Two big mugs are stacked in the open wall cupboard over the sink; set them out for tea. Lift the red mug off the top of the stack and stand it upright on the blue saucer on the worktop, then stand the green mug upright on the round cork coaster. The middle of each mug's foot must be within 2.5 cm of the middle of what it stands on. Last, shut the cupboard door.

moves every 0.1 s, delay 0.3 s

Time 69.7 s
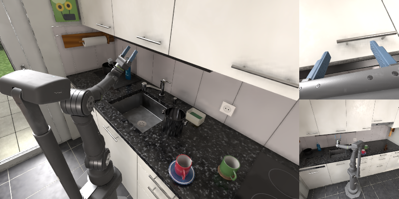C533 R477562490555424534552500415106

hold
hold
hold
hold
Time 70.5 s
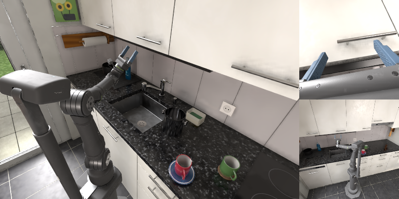C533 R477562490555424534552500415110

done
